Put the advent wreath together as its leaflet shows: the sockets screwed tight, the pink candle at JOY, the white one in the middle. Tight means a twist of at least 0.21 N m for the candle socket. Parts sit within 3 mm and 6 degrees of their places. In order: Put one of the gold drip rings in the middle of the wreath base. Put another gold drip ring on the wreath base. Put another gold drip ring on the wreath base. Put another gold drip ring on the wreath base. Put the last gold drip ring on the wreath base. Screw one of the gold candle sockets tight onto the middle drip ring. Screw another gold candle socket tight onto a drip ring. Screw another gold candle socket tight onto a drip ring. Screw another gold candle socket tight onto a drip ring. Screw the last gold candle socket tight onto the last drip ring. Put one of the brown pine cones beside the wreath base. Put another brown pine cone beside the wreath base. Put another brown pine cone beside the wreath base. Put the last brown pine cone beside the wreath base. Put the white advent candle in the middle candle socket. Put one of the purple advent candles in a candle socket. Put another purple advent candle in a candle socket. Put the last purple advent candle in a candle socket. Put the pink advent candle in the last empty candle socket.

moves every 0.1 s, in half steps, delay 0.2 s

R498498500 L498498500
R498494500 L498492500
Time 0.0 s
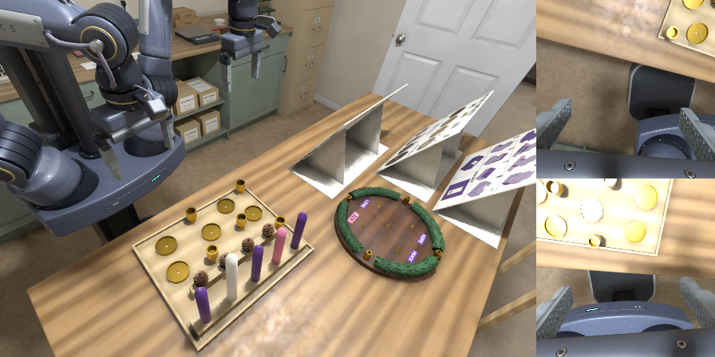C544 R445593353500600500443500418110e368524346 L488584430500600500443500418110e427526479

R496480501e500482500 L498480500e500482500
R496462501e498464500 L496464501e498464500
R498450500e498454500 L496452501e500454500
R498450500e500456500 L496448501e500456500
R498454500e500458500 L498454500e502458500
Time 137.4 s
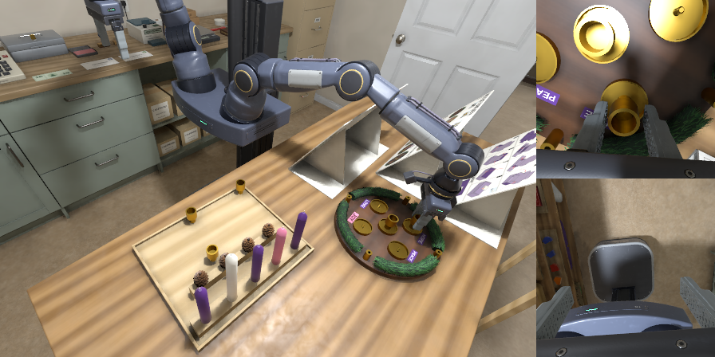C544 R395579454500600500429500570110e401510532 L619649367500600500532500595036e562569417

L497498503498396500500
L499496502500394500500
L500498500500394500500
L498498500500392500500
L499498502500392500500
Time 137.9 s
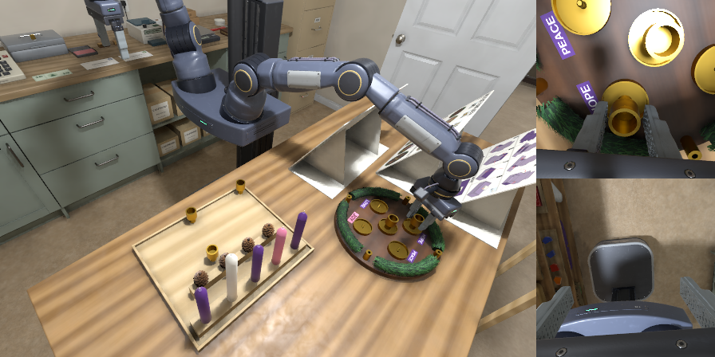C544 R395579454500600500429500570110e401510532 L618649367500600500464500593036e561568416

L499498504500394500500
L499498502500392502500
L499498502500394502500
L500498502500392500500
L500498502500390500500
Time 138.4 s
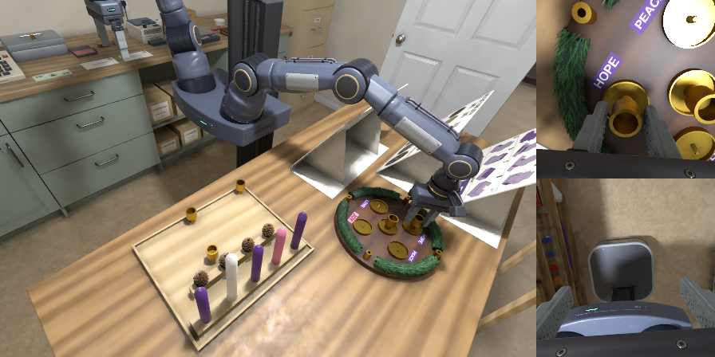C544 R395579454500600500429500570110e401510532 L618649367500600500401500511036e559568414

L499498502500394500500
L499498502500394500500
L499498502500392500500
L499498502500390500500
L499498502500390500500
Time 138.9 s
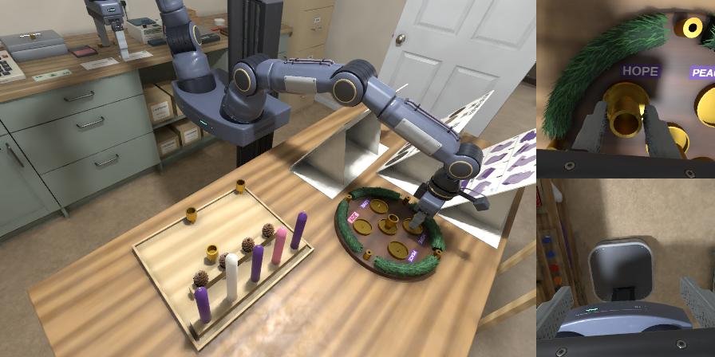C544 R395579454500600500429500570110e401510532 L618649367500600500436500423036e558569412

L499498502498392500500
L499498502498392500500
L500498502500392500500
L500498502500392500500
L499498502500394500500
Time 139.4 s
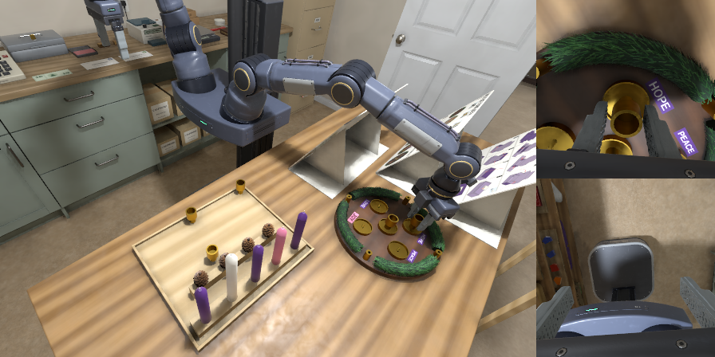C544 R395579454500600500429500570110e401510532 L618649367500600500530500405036e556569410

L499498502500394500500
L499498502500392500500
L500498502500394500500
L499498502500398500500
L499500502500438500500
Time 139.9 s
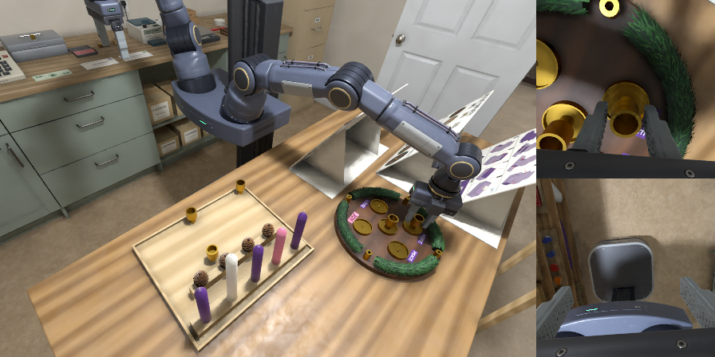C544 R395579454500600500429500570110e401510532 L618649367500600500596500473036e555570408

L499498502500476500500
hold
hold
L500498502498502500487
hold
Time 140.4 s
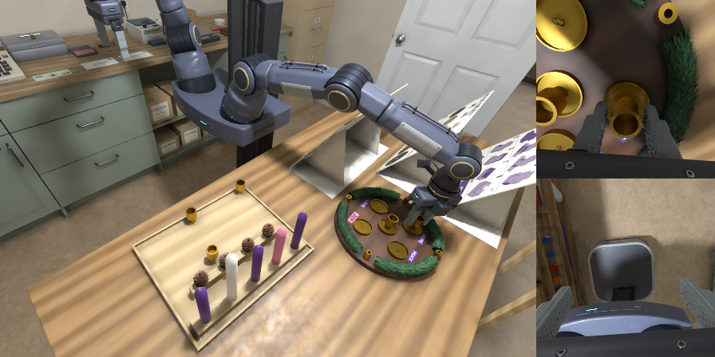C544 R395579454500600500429500570110e401510532 L618649367500600500599500511036e554571407

hold
hold
hold
hold
L499498502500506498500
L499498502500544498500
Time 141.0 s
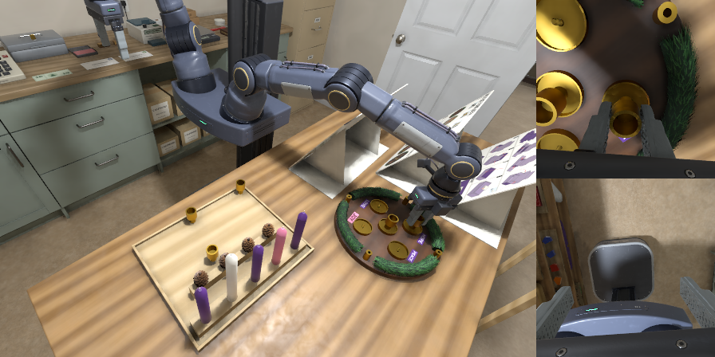C544 R395579454500600500429500570110e401510532 L618649367499600500599501511028e554571407

L499498502500584500500
L501498504500604500500
L501498504500606498500e511496512
L501498504500608498500
L499498504500608498500
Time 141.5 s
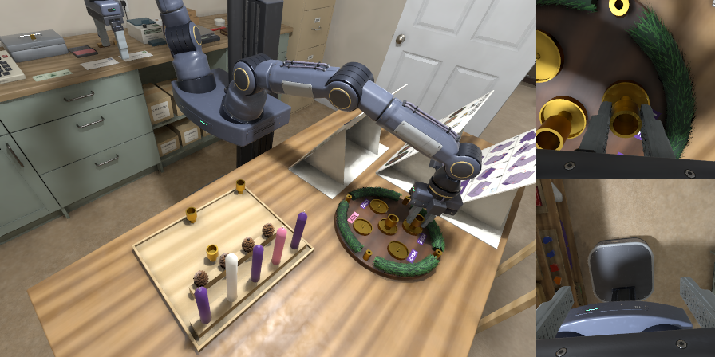C544 R395579454500600500429500570110e401510532 L618649367500600500592500461028e555570408

L499498504500606498500
L499498504500606500500
L499498504500608500500
L499498504500608500500
L499498504500606500500
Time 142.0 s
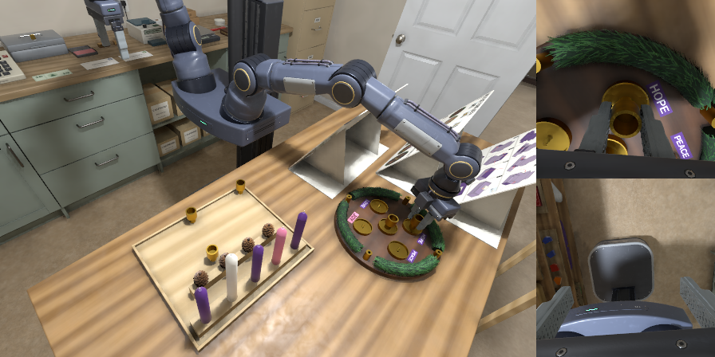C544 R395579454500600500429500570110e401510532 L618649367500600500518500402028e557569411

L499498504500608500500
L499498504500608500500
L499498504500608500500
L501498504500608500500
L501498504500606500500
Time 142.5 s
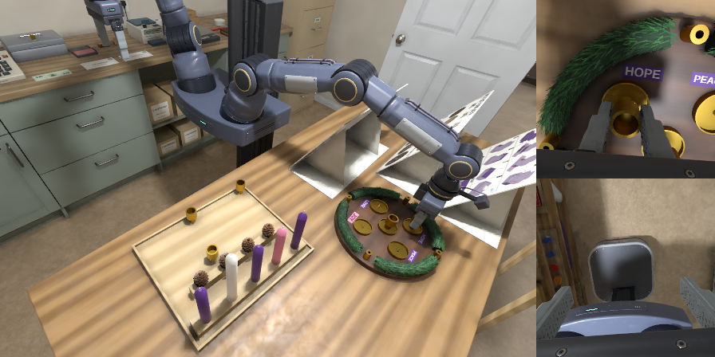C544 R395579454500600500429500570110e401510532 L618649367500600500428500431028e558569412

L501498504500608500500
L501498504500606500500
L501498504500606500500
L501498504500610500500
L501498504498608500500
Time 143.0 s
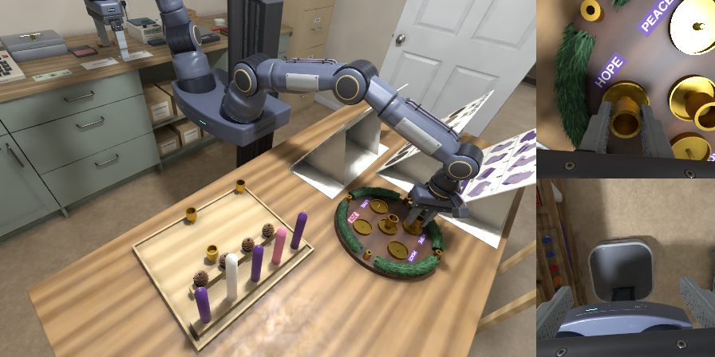C544 R395579454500600500429500570110e401510532 L618649367500600500402500522028e560569414

L501498504498606500500
L501498504500606498500
L501498504500606498500
L501498504500608498500
L501498504500600498500
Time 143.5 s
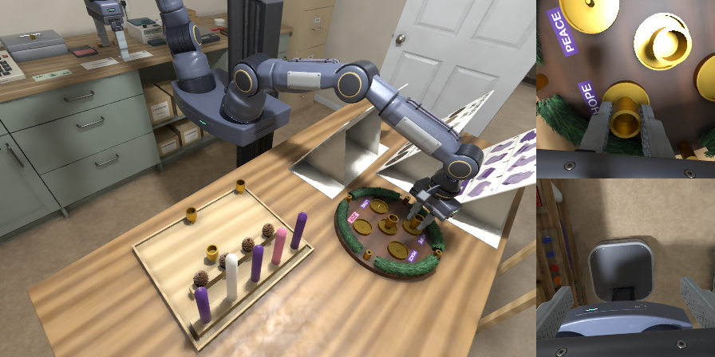C544 R395579454500600500429500570110e401510532 L618649367500600500466500594028e561569416

L501498504500564500500
L501498504498524500500
hold
hold
L501498504500498500510
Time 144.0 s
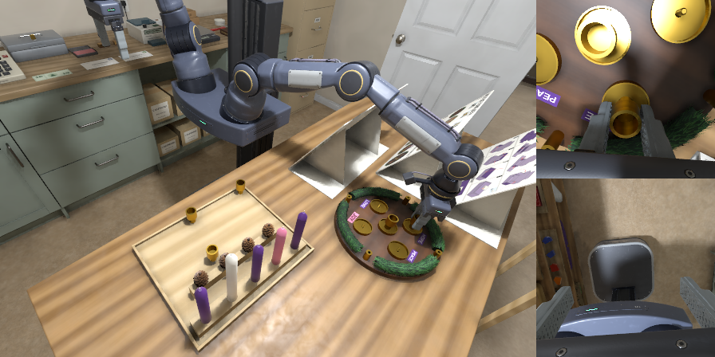C544 R395579454500600500429500570110e401510532 L618649367500600500533500594028e562569417

L501498504500498500508
hold
hold
L499498502500492500500
L499498502500456500500
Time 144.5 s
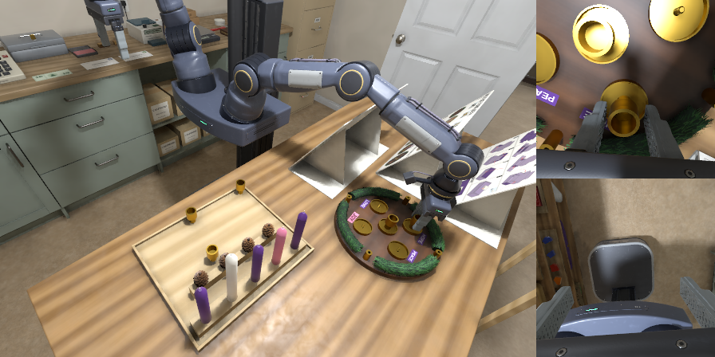C544 R395579454500600500429500570110e401510532 L619649367500600500533500595038e562569417

L498498500498416500500
L498498500498396500500
L499498502500394500500
L499498502500394500500
L499498502500392500500
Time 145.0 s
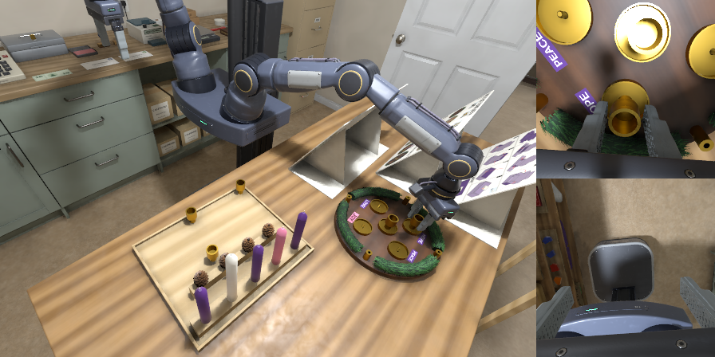C544 R395579454500600500429500570110e401510532 L619649367500600500473500596036e562569416

L499498502500394500500
L500498502500392500500
L499496502500392500500
L499498502500392502500
L499498502500392502500
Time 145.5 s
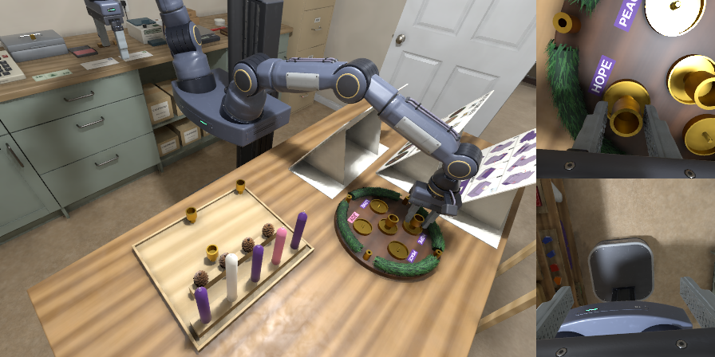C544 R395579454500600500429500570110e401510532 L619649367500600500405500530036e560568414

L499498502500394500500
L499498502500394500500
L499498502500392500500
L500498502500390500500
L500498502500390500500
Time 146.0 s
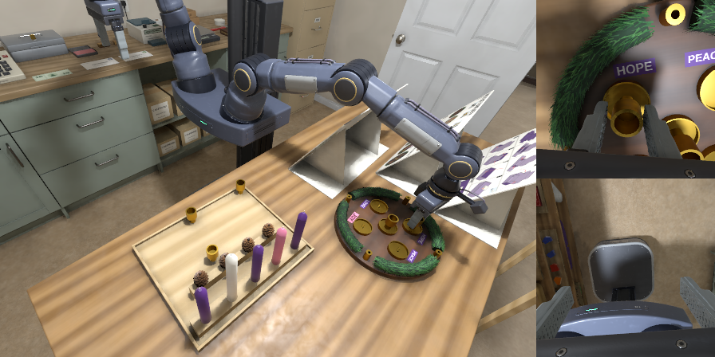C544 R395579454500600500429500570110e401510532 L618649367500600500422500437036e558569412

L499498502498394500500
L499498502498394500500
L499498502500392500500
L499498502500394500500
L500498502500394500500
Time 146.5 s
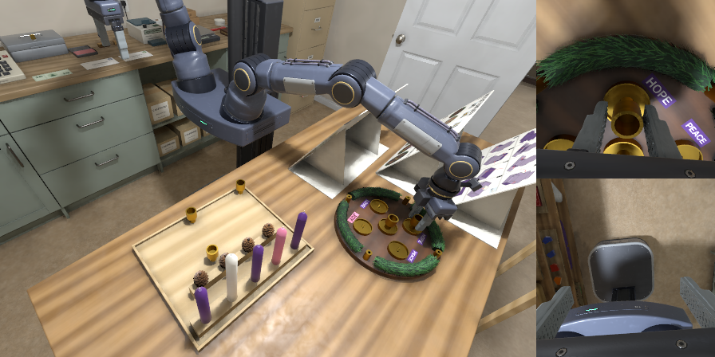C544 R395579454500600500429500570110e401510532 L619649367500600500512500401036e557569410

L500498502500392500500
L499500502500394500500
L499498502500392500500
L499498502500392500500
L499498502498400500500
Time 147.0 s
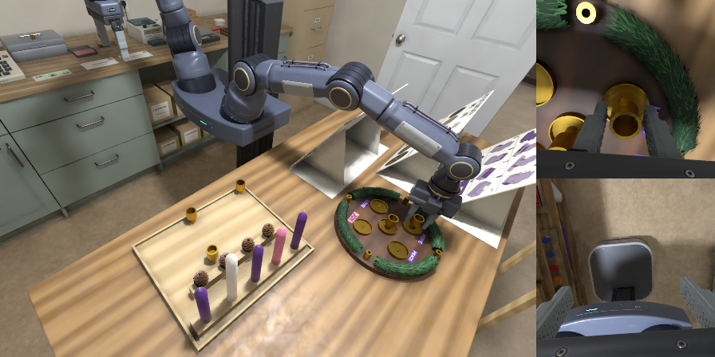C544 R395579454500600500429500570110e401510532 L619649367500600500589500454036e555570408

L499498502498436500500
L500496502500476500500
hold
hold
L499498502500502500487
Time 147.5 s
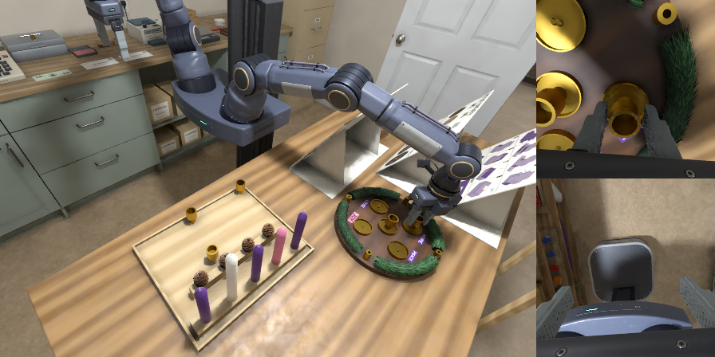C544 R395579454500600500429500570110e401510532 L619649367500600500599500511036e554570407

hold
L499498502
hold
hold
hold
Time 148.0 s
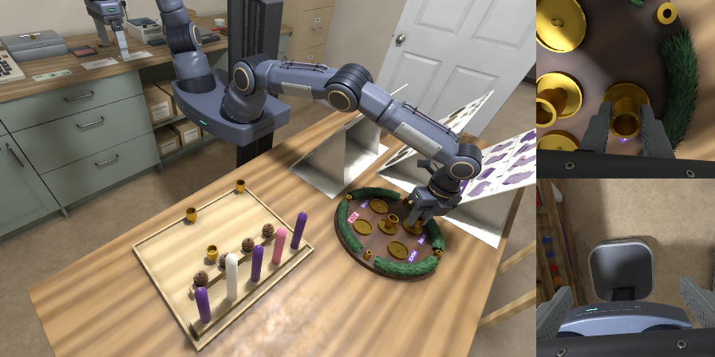C544 R395579454500600500429500570110e401510532 L618649367499600500599500510028e554571407

L501498504500506498500
L501498504500544498500
L500498502500584498500
L500498502500604500500
L500498502500606500500
L501498504500606500500
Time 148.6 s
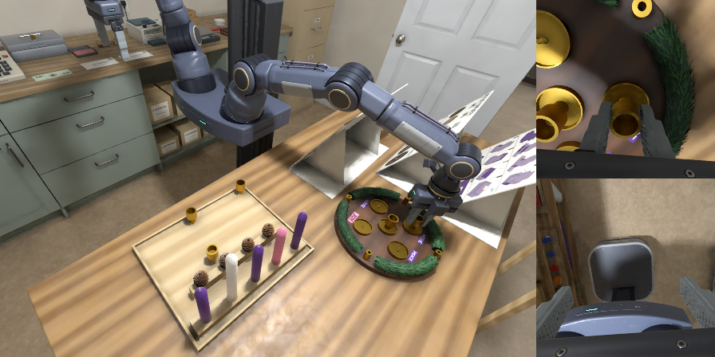C544 R395579454500600500429500570110e401510532 L618649367500600500598500479028e555570408

L501498504500606500500
L499498504500608500500e509496512
L499498504500608500500
L499498504498608500500
L499498504498608500500
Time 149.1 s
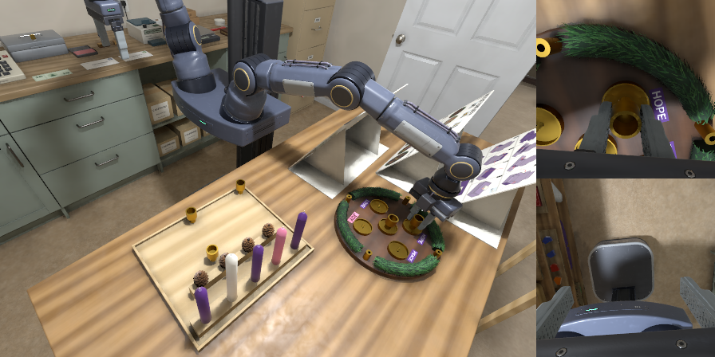C544 R395579454500600500429500570110e401510532 L619649367500600500537500407028e557570410

L499498504500608500500
L499498504500606500500
L499498504500608500500
L499498504500606500500
L499498506500608500500
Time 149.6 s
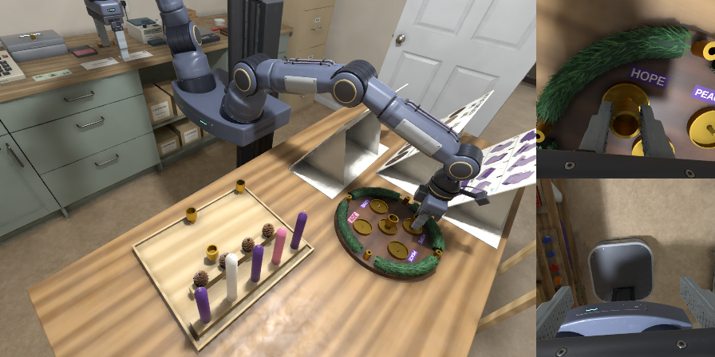C544 R395579454500600500429500570110e401510532 L618649366500600500442500419028e558569412

L499498506500608500500
L499498506500606500500
L501498506500608500500
L501500506500608500500
L501500506500610500500
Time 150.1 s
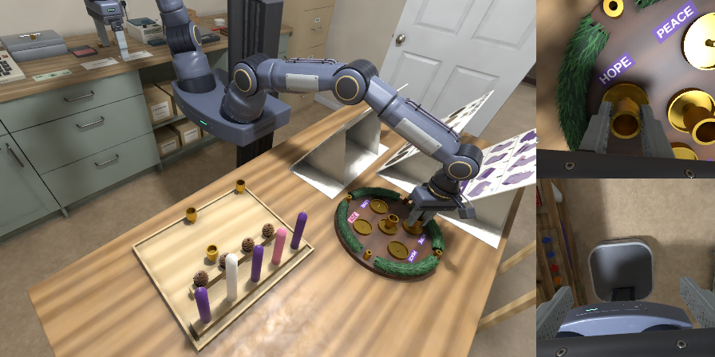C544 R395579454500600500429500570110e401510532 L618649366500600500400500503028e559569414

L501500506500608500500
L501500506500608498500
L501500506500608498500
L501500506500608498500
L501500506500606500500
